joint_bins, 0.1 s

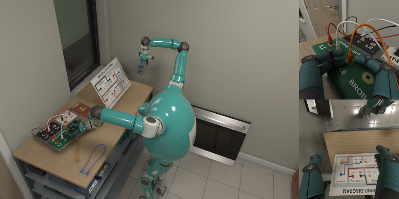R joints 7 127 26 109 -48 96 122, 319 -355 330, 0 0 -100, 0 100 0, 126, tips 0 -75 146, 12 74 147, -12 74 147. L joints 105 33 -134 90 -145 85 58, 629 287 56, 76 61 -24, 63 -78 0, 20, tips 0 19 130, 12 -18 130, -12 -17 130. Torso joints 478. Base. Camera -281 1179 1386, 25 -72 -64, -92 -38 7

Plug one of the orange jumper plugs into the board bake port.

128 128 128 128 128 128 128 255 128 128 128 128 128 128 128 128 128 128 128 128 128 128 128 128 45 128 127 127 128 128 128 128 128 128 128 128 128 128
